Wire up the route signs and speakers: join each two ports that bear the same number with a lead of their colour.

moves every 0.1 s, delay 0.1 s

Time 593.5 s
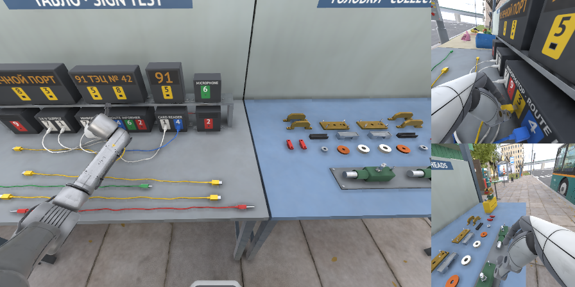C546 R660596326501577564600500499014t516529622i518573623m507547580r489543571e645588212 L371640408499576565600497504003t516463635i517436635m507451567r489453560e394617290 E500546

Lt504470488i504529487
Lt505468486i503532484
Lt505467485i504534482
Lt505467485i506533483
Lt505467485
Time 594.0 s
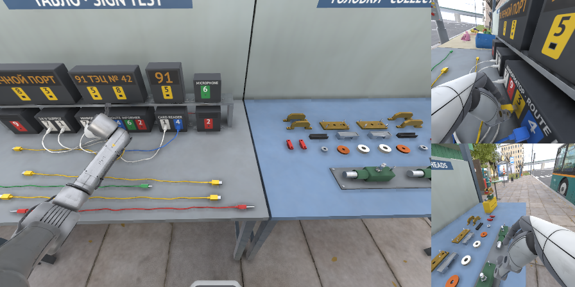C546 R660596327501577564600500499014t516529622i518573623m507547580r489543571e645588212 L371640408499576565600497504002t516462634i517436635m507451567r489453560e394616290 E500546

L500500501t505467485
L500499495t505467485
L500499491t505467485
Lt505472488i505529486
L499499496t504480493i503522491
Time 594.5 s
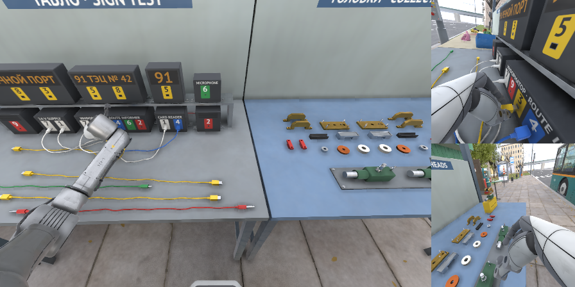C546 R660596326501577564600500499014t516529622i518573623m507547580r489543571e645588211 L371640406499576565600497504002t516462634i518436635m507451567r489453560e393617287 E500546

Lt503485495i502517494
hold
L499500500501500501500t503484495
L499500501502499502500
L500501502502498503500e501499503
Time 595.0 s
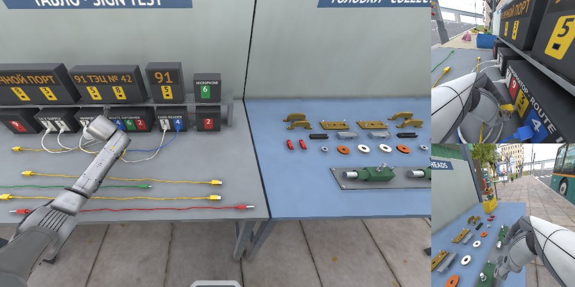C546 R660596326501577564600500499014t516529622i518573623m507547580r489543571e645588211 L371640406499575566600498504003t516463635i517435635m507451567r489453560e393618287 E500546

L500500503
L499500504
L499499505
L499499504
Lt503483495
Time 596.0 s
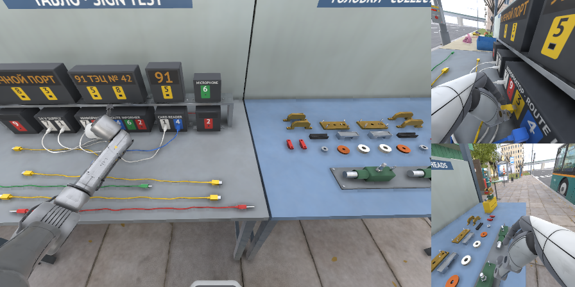C546 R660595326501577564600500499014t516529622i518573623m507547580r489543571e645588212 L370640409496574567600501506003t516463635i517436635m507451567r489453560e394617289 E500546

L499499501500499500500t507453473i510544471
L499499501499499500500t507453473
L499499501499499500500t507453473
L499499503499499500500t507455474i510545471
L500500506t507455474
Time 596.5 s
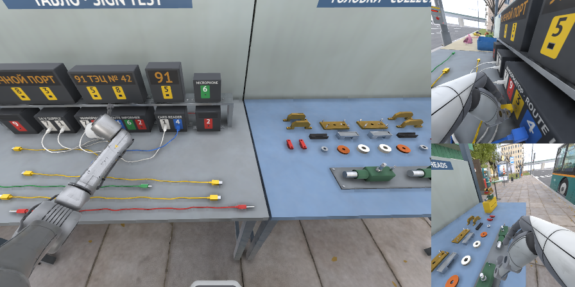C546 R660595326501577564600500499014t516529622i518573623m507547580r489543571e645588212 L371640409495575566600501507002t517461634i517435635m507451568r489453560e394616290 E500546

L500501510t507456474i510546470
L500501512t507456475
L500500512500500500500t507456475
L499501511t507455473i510545473
Lt507454473
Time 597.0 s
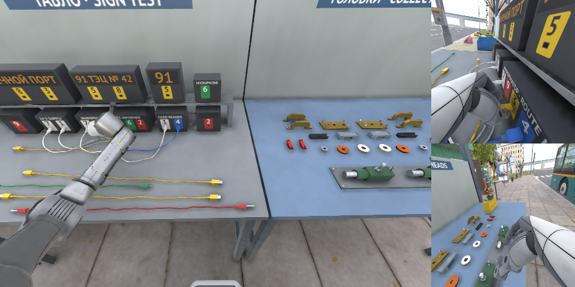C545 R659595327500577564600500499014t516529622i518573623m507547580r489543571e645588213 L371640412494576565600501507001t517460634i517434635m507451568r489453560e397615295 E500546

Lt507455473
Lt507455473
Lt507455473
Lt507455473
R496499502500499500500 L499500506t504468485i506532485
R488500506500495500500 L499500502t500492498i501508498
R477500511500491500500 L499497497t500501500i500499500
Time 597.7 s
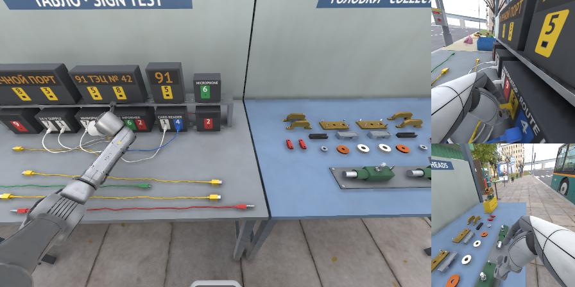C545 R658595327500577564600500500014t516529622i518573623m507547580r489543571e645588213 L371640412494576565600501508001t517460634i517434635m507451568r489453560e397615295 E500546

R464500517500485500500e502498508 L500490491
R454500522500480500500e504495511 L500482482t500500499
R448501524501477500500e505494516 L501474470t500500499i500500499
R444501525501476500500e506494521 L500471459t499505500i500497500m500501503r500501503
R443501527500475501500 L496470451t498510501i499492501m500502505r500501505e477507467
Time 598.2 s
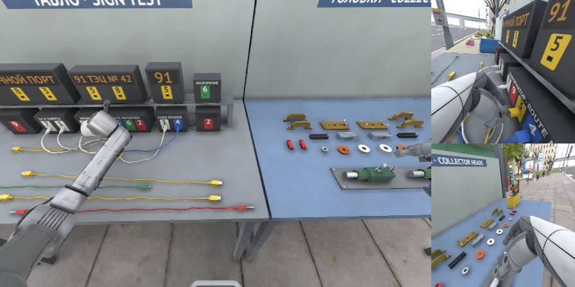C546 R636597338480577561595500532014t516529622i518573623m507547580r489543571e647587217 L372632402494575566600501507004t517462633i517432635m507451568r489453560e393617288 E500546

R442501529500475501500 L490471446i500494501m500501508r500501507e475504462
R442501529501475501500 L481472444499501499500i500497500r500501506e473501459
R443501529501475500500 L475473445499502499500i500501500m500499504r500501505e472499457
R443501529500475500500 L472474445499502500500m500500502r500502504e473496456
R442501529500475501500 L472474444499502500500m500500502e474493454
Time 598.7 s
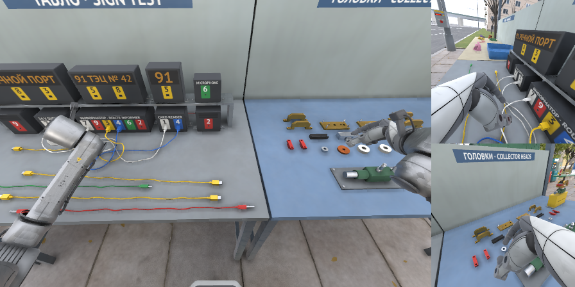C546 R606598353456577546572500569014t516529622i518573623m507547580r489543571e650583233 L363617375496575566600500506016t515471634i517426635m507453576r489456569e380619267 E500546

R442501530501475501500 L472474444499502500500m500500502e476491453
R443501530501475501500e489507551 L472475444499502500500m500500502r500500501e479490453
R443500530500475501500 L472474444499502500500m500500502e482489452
R443501529500476501500 L473474445499502500500m500500502e485488453
R447501528501478500500 L475476449e489488456
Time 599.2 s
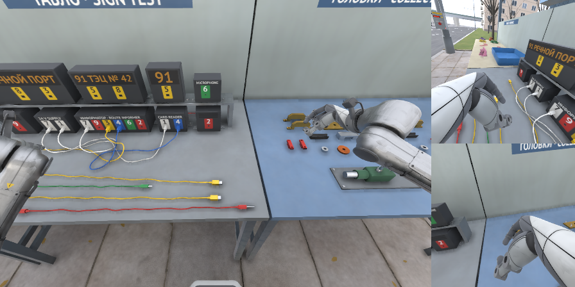C546 R575600369440577522535501594014t516529622i518573623m507547580r489543571e646584259 L349604346498576565600501502015t515472634i516427636m507453579r489457571e368614242 E500546

R453500524501481500500t500499500 L478479456499501500500
R465499518501485501500 L484484467
R478500511501490501500 L490490478500501500500
R491500505 L496494489
hold
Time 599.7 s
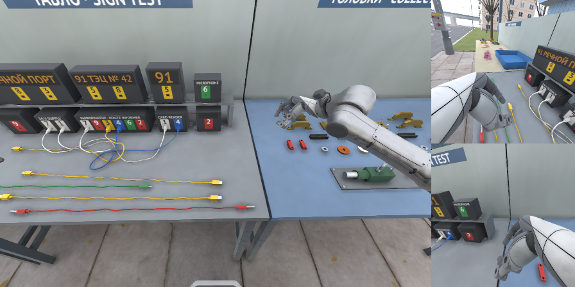C546 R556600378436577505508500600015t516528622i518573623m507547580r489543571e638585279 L340596328500576565600500499015t515472634i516427636m507453580r489457571e365611224 E500546

R501499499
hold
R500499499
hold
R501500499
L501499499
hold
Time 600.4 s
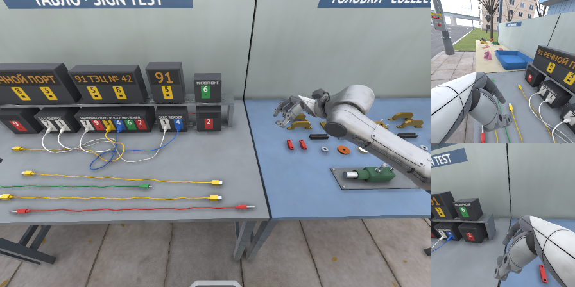C546 R556600378436576505508500600015t516528622i518573623m507547580r489543571e638585279 L340596328500576564600500500015t515472634i516427636m507453580r489457571e365610224 E500546

R501499499
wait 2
B500502500
B500505500
L500500499 B500511500
B500516500
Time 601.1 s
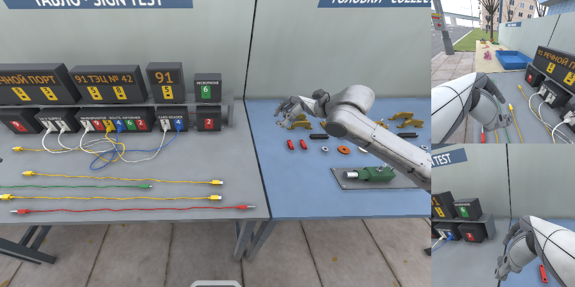C546 R556601378435576505508500600015t516528622i518573623m507547580r489543571e637585279 L340596328500576565600500500015t515472634i516427636m507453580r489457571e364610224 E500546

B500521500
B500526500
B500532501
B500536501
B500540500
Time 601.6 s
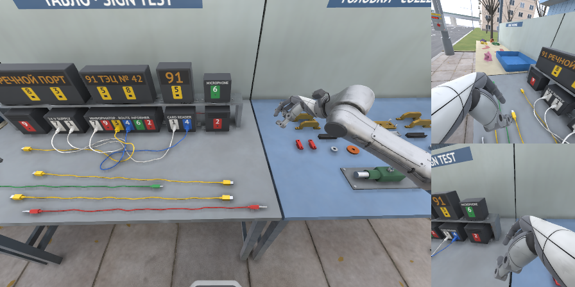C546 R556601378435576505508500600015t516528622i518573623m507547580r489543571e637585279 L340596328500576565600501500015t515472634i516427636m507453580r489457571e364611224 E500546

B500545500
B500549501
B500553501
B500557500
B500560500
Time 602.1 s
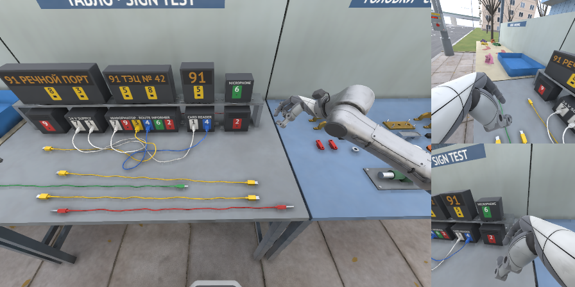C546 R556601378435576505508500600015t516528622i518573623m507547580r489543571e637585279 L340596328500576564600500500015t515472634i516427636m507453580r489457571e364611224 E500546

B500563501
B500566501
B500568501
B500571500
B501573501
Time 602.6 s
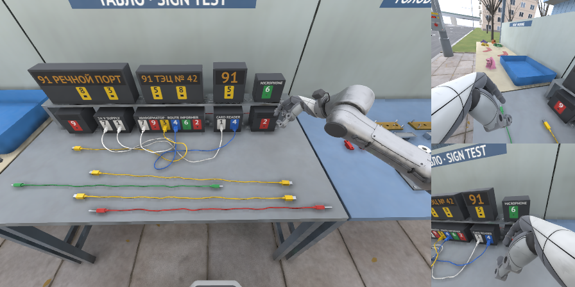C546 R556601378436576505508500600015t516528622i518573623m507547580r489543571e637585279 L340596328500576564600500500015t515472634i516427636m507453580r489457571e365611224 E500546

B501574501
B500575501
B500576500
B500577500
B500577501
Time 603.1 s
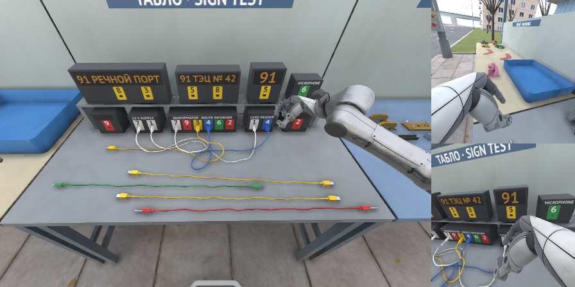C546 R556601378436576505508500600015t516528622i518573623m507547580r489543571e637585279 L340596328500576564600500500015t515472634i516427636m507453580r489457571e365610224 E500546

B500576501
B500575501
B500575501
B500574501
B500572501
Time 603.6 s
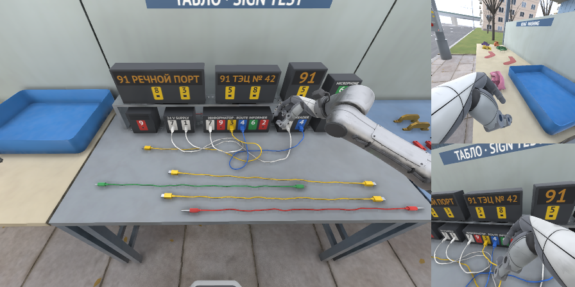C546 R556601378436576505508500600015t516528622i518573623m507547580r489543571e637585279 L340596328500576564600500500015t515472634i516427636m507453580r489457571e365611224 E500546

B500570500
B500567500
B500564501
B500561501
B500559501
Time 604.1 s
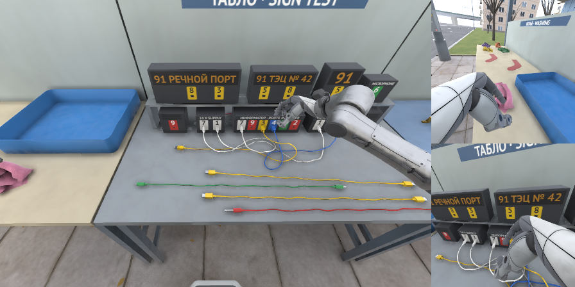C546 R556601378436576505508500600015t516528622i518573623m507547580r489543571e638585279 L340596328500576564600500500015t515472634i516427636m507453580r489457571e365611224 E500546

B500555500
B500551500
B500547500
B500542501
B500538501
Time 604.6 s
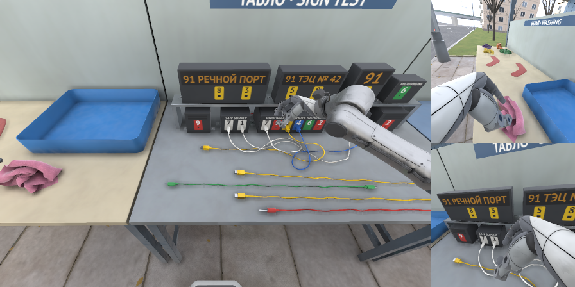C546 R556601378436576505508500600015t516528622i518573623m507547580r489543571e638585279 L341596328500576564600500500015t515472634i516427636m507453580r489457571e365611224 E500546

B501533500
B501529500
B500523500
B499518500
R502499498500500500500 B500513500
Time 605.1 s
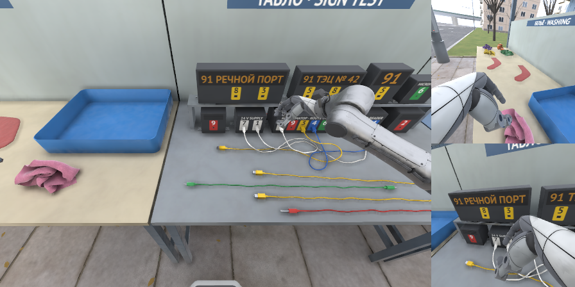C546 R556601378436576505508500600015t516528622i518573623m507547580r489543571e638585279 L341596328500576564600500500015t515472634i516427636m507453580r489457571e365610224 E500546

B500509500
hold
hold
hold
hold
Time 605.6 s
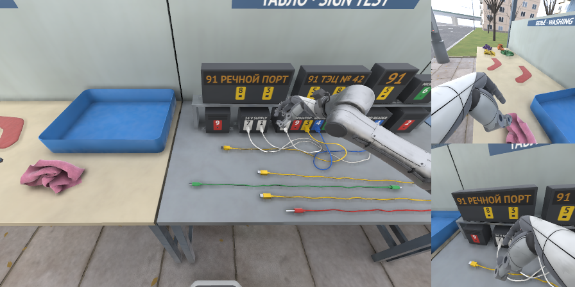C546 R556601378436577505508500600015t516528622i518573623m507547580r489543571e638585279 L341596328500576564600500500015t515472634i516427636m507453580r489457571e365611224 E500546

hold
hold
R494506501
R487514503
R477524505
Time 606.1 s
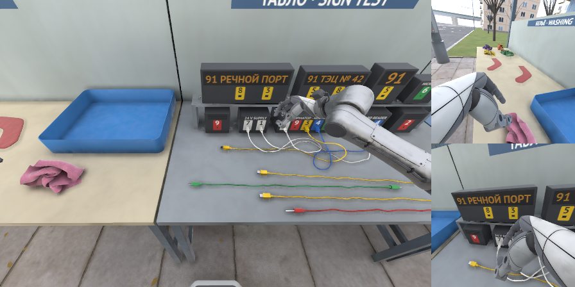C546 R555602379436576505508500600015t516528622i518573623m507547580r489543571e637586280 L340596328500576565600500500015t515472634i516427636m507453580r489457571e365611224 E500546

R469531507
R463538509
R460541510
R459542510
R460542509
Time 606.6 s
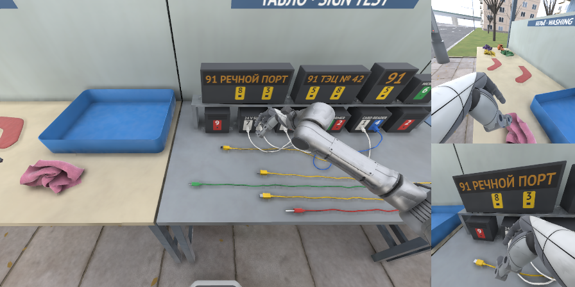C546 R539619383436576505508500600015t516528622i518573623m507547580r489543571e623601286 L340596328500576564600500500015t515472634i516427636m507453580r489457571e365611224 E500546

R465540508
R471537507500500500500
R480528505
R487519502
R495509500501500500500
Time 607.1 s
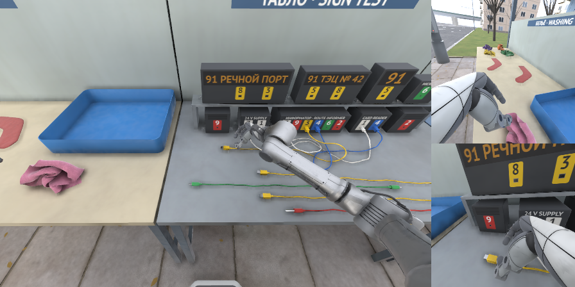C546 R522639388436577504507501600015t516528622i518573623m507547580r489543571e607614290 L340596328500576564600500500015t515472634i516427636m507453580r489457571e365610224 E500546

hold
R501499499
hold
R500500500
R495506500
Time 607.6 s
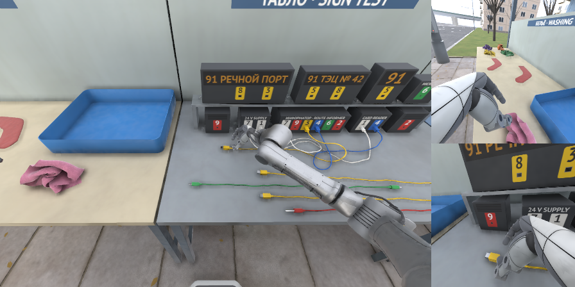C546 R520642388436577505507500600015t516528622i518573623m507547580r489543571e605616290 L340596328500576565600500500015t515472634i516427636m507453580r489457571e365611224 E500546

R490512500500501500500
R488517500
R490517500
R493516499e491506499
R496513499e494504499
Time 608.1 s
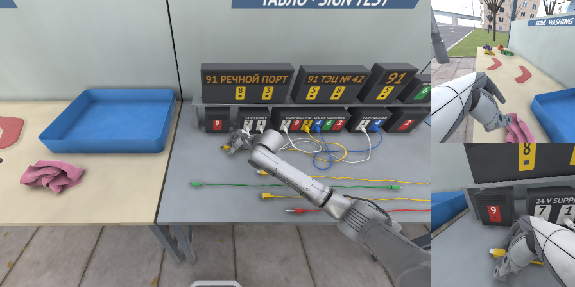C546 R515649389436577505508500600015t516528622i518573623m507547580r489543571e599619290 L341596328500576564600500500015t515472634i516427636m507453580r489457571e365610224 E500546

R499507499e496502500
R500503499e498501500
Rt500501500i500499500
Rt500504501i500496501
hold
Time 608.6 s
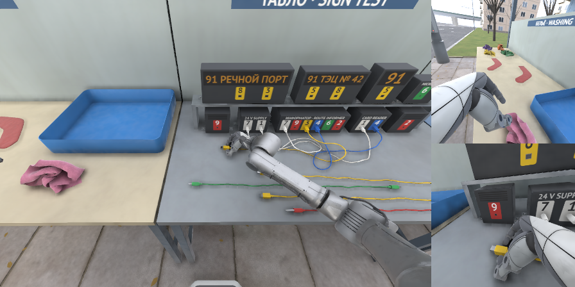C546 R514651389436577505508500600014t516529621i518573623m507547580r489543571e598620290 L340596328500576565600500500015t515472634i516427636m507453580r489457571e365611224 E500546

Ri500496501
Rt501504500i501495500
Rt501504500i501495500
Rt501504500i501495500
Rt500504501i500495500
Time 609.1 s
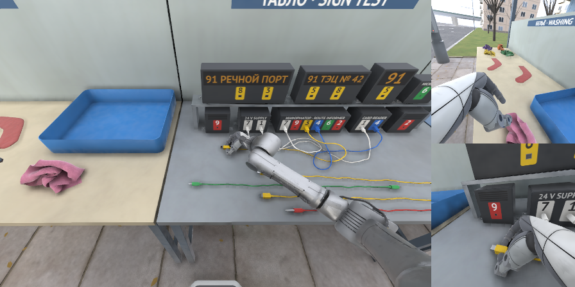C546 R514651389436577505508500600005t517535622i519566624m507547580r489543571e598620290 L341596328500576565600500500015t515472634i516427636m507453580r489457571e365611224 E500546

Rt501507498i501492496m500500499r500500499
Rt502516494i503483491m500500497r500500497
Rt503524490i505477486m500500496
Rt502523491r500500497
Rt502523491m500500497r500500497
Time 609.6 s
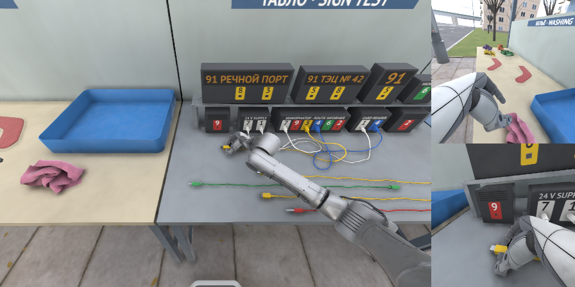C546 R514651389436577505508500600003t517536621i519563623m507547577r489543569e598620290 L341596328500576565600500500015t515472634i516427636m507453580r489457571e365611224 E500546

Rt502523491i504479488m500500497r500500497
Rt502523491m500500497r500500497
Rt502523491m500500497r500501497
Rt502523491m500500497r500501497
R502500499t502523491m500500497r500501497
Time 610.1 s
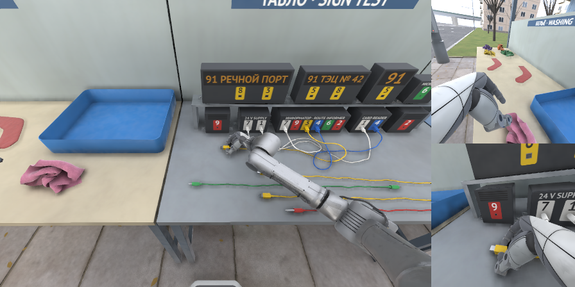C546 R514651389436577505508500600002t517536621i520563623m507547572r489544564e598620290 L341596328500576565600500500015t515472634i516427636m507453580r489457571e365611224 E500546

R502492499t502523491m500500497
R502481500t502522491i503478487m500501498r500501498
R502468500500501500500t502520492i502480489m500501498
R504462499500504500500t502515495i502485493m500501498r500501499
R511464501500511500500t501510497i501489495m500501498r500502499
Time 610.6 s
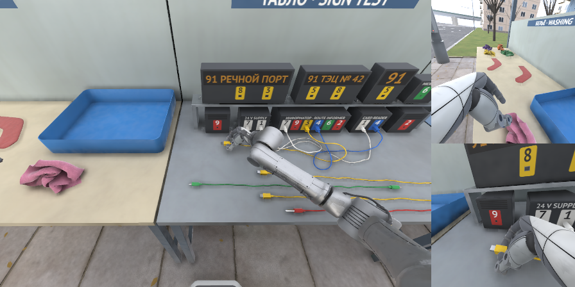C546 R514642389436577506509500600003t517537622i520563623m507548568r489545560e599618291 L340596328500576564600500500015t515472634i516427636m507453580r489457571e365610224 E500546

R518470503500518500500t501512496i500487494m500501499
R524475505499524501500t502515495i501485492e491508497
R527477506499527501500t502517494i503483491m500500501e487508499
R528477506499529500500t502520492i503481489e483507502
R528477506499529500500t503521491i500479487r500499500e479504506
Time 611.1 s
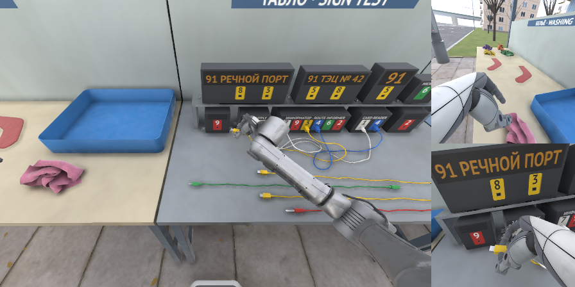C546 R525628392442576529546502589003t517537622i526563624m507549567r489547560e597620290 L340596328500576565600500500015t515472634i516427636m507453580r489457571e365610224 E500546

R528476506499530500500t503522491i497479487e478501511
R527477507499530500500t503522491e477498515
R527477507499530500500t503523490e475495519
R527477507498529500500e475491521
R526477507498529500500e475487523
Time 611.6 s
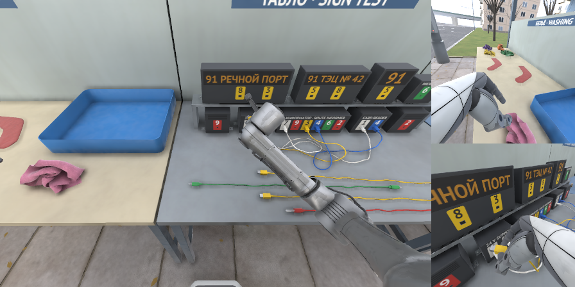C546 R541616397464577553585504553003t517537622i520563624m507549568r489546560e586621295 L341596328500576564600500500015t515472634i516427636m507453580r489457571e365610224 E500546

R526477508499530499500e475483525
R526477508499529499500e476481526
R525478509499527500500e477479526
R519484512499522500500e481479522
R513491515499515499500
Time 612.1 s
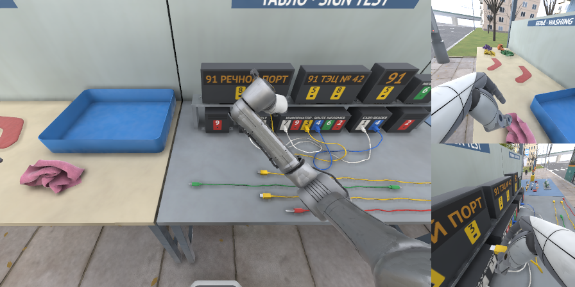C546 R555604402493578562600505505003t517537622i520563624m507549568r489546560e575613307 L341596328500576564600500500015t515472634i516427636m507453580r489457571e365610224 E500546

R508499520499509499500t504520492i503480489
R505503523500504500500t503515495i502485493m500500499r499501500
R502505522t502512496i501489494
R501505518t503514495i502487493
R501502510t503516494i502484491
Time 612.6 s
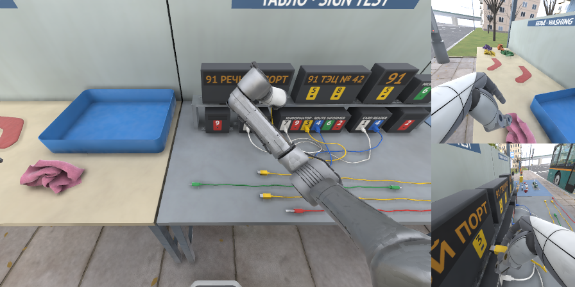C546 R558605413500579562600505494003t517536622i519564624m507549567r488547560e569605314 L341596328500576564600500500015t515472634i516427636m507453580r489457571e365611223 E500546

Rt504519493i504482490m500500501
Rt503517493i503483491
Rt502512496i502489495m500501500
Rt502510496i502490495
R501500500
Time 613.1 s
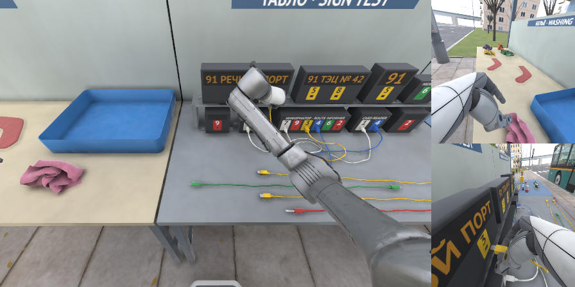C546 R558606415500578562600505494004t517536622i519564624m507549567r488547560e568604315 L341596328500576565600500500015t515472634i516427636m507453580r489457571e365611223 E500546

R501500502500497499500m500499500
R501499504500495498500
R502499505500496498500
R502499505500497499500
R502499505
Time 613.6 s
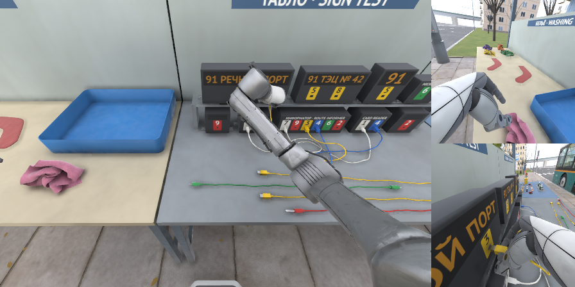C546 R558606417499579562600502499004t517536622i519564623m507548567r488547560e569604315 L341596328500576565600500500015t515472634i516427636m507453580r489457571e365611223 E500546

R502499505
Rt502512497i502489495
Rt502511497i502490495
Rt502513496i502488494r501499501
Rt503516495i503485493
R501499501t503521492i504481490m500500501
